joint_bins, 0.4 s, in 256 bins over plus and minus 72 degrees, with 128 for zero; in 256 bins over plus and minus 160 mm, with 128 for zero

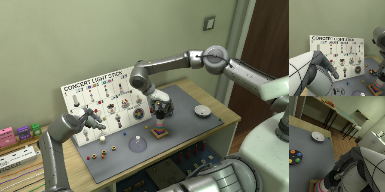R joints 106 15 -112 50 -57 108 -8, 607 0 153, 0 0 -100, -59 -81 0, 35, tips 14 24 134, 26 76 135, 7 75 135, -11 46 61. L joints 36 81 -32 91 -55 50 -172, 609 322 246, -11 -69 -71, -99 16 0, 13, tips 15 -30 134, 16 -71 135, 7 -47 80, -11 -43 71. Torso joints 645. Base. Camera -137 686 986, 64 -50 -59, -60 -80 3

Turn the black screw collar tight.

117 138 134 124 158 119 196 49 128 128 128 128 128 128 128 128 128 128 128 128 128 128 128 128 128 128 128 31 128 128 128 128 128 128 128 128 128 128 128 128 128 128 128 128
